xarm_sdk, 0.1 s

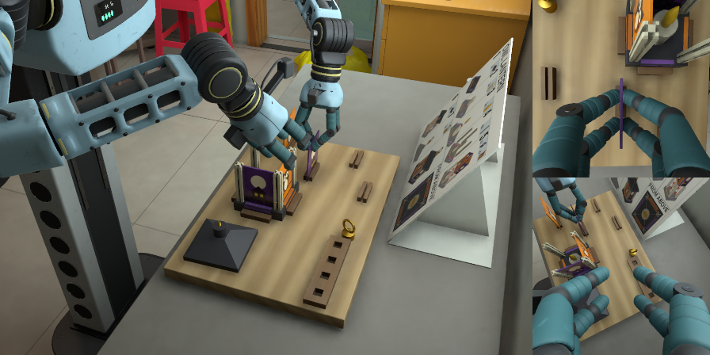R 486 -149 283, 23 50 -83, 91 -42 0, 25, tips 19 -20 131, 19 21 131, -19 23 131, -19 -23 131. L 454 119 109, -4 -33 -94, -100 0 4, 0, tips 19 6 131, 19 -7 131, -19 -7 131, -19 7 131. Base. Camera 736 -826 798, -30 72 -62, 93 36 -3
right.set_servo_cartesian([486.0, -149.4, 283.0, -179.8, -33.4, 65.0])
right.set_gripper_position(190)
right.move_thumb(18.6, -20.3, 131.2)
right.move_index(18.6, 20.9, 131.2)
right.move_middle(-18.6, 22.6, 131.2)
right.move_ring(-18.6, -22.5, 131.3)
left.set_servo_cartesian([453.8, 118.8, 109.1, 177.4, -19.5, -88.9])
left.set_gripper_position(0)
left.move_thumb(18.6, 6.4, 130.5)
left.move_index(18.6, -6.7, 130.7)
left.move_middle(-18.6, -6.6, 130.7)
left.move_ring(-18.6, 6.5, 130.5)
base.move(0.0, 0.0, 0.0)

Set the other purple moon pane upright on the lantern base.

right.set_servo_cartesian([485.8, -149.6, 283.0, -179.8, -33.4, 65.0])
right.move_thumb(18.6, -20.4, 131.2)
right.move_index(18.6, 20.5, 131.5)
right.move_middle(-18.6, 23.1, 131.0)
right.move_ring(-18.6, -22.5, 131.4)
left.set_servo_cartesian([454.1, 119.2, 139.5, 177.3, -19.5, -88.8])
left.move_thumb(18.6, -9.8, 122.0)
left.move_index(18.6, 17.6, 116.1)
left.move_middle(-18.6, 17.5, 116.1)
left.move_ring(-18.6, -15.7, 117.1)
base.move(0.1, -0.1, 0.0)
